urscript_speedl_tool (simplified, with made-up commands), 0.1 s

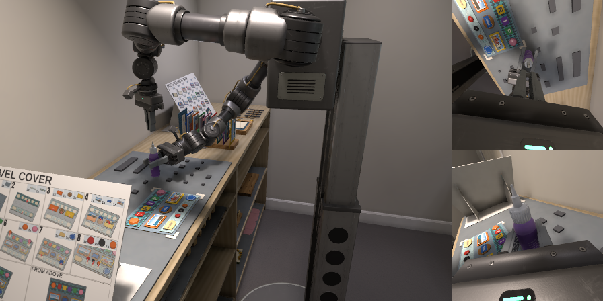R -281 500 1102, -72 14 -68, -68 0 73, 32. L -265 366 1113, 0 100 0, -68 0 73, 8. Base. Camera 1467, 0 38 93, 100 0 0

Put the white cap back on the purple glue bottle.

right: speedl(in_tool([0.000, 0.000, 0.000, 0.00, 0.00, 0.00]), a=5)
right: rq_move(255)
left: speedl(in_tool([0.001, -0.003, 0.066, 0.00, 0.00, 0.00]), a=5)
left: rq_move(255)
set_base([0.000, 0.000, 0.00])
